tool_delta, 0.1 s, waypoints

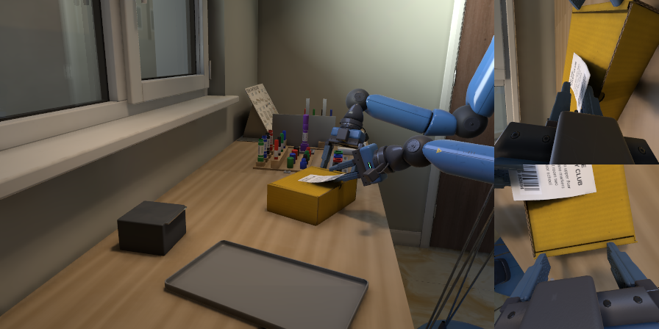R 284 327 1128, -29 89 -36, -78 0 63, 89. L 246 303 991, -71 42 57, 33 91 -26, 20. Base. Camera 414, 0 27 96, 100 -1 0

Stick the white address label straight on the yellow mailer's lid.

R497500505500498500501 L500498491499500500500 B501499500
